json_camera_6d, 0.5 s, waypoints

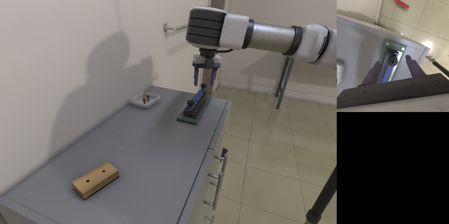R 161 -133 950, -3 88 48, 99 -4 14, 66. Base. Camera 419, 3 -88 -48
{"arm": {"position": [0.161, -0.133, 0.950], "rotation": [-0.147, -0.478, 0.866, 0.989, -0.041, 0.145], "gripper": 0.066}, "base": [0.000, 0.000, 0.000]}

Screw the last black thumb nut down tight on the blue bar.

{"arm": {"position": [0.164, -0.215, 0.905], "rotation": [-0.145, -0.477, 0.867, 0.989, -0.040, 0.144], "gripper": 0.066}, "base": [0.000, 0.000, 0.000]}
